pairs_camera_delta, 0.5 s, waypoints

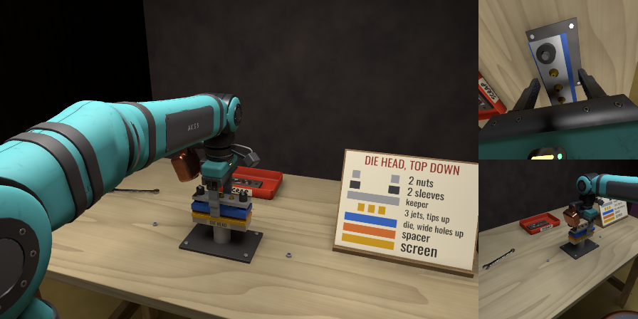R -43 106 825, 1 92 39, -32 37 -87, 72. Base. Camera 519, 0 -93 -38

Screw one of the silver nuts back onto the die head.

position x=-3 y=-44 z=-17 rotation rx=+0.1 ry=+0.0 rz=+0.0 grip=-13 | base forward=+0 left=+0 turn_left=+0.0
